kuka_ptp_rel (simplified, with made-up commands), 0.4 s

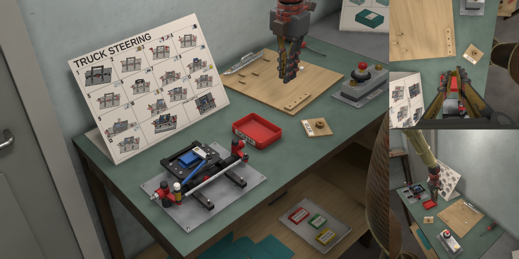R joints -7 11 42 100 -1 28 -91, 501 53 1043, -1 -1 -100, -99 -15 1, 12. Torso joints 415. Base. Camera -200 773 1621, 68 -40 -61, -55 -83 -7

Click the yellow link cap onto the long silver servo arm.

PTP_REL {A1 -11.72, A2 -0.10, A3 0.00, A4 0.13, A5 0.01, A6 -0.06, A7 12.81}
GRIP(0.3)
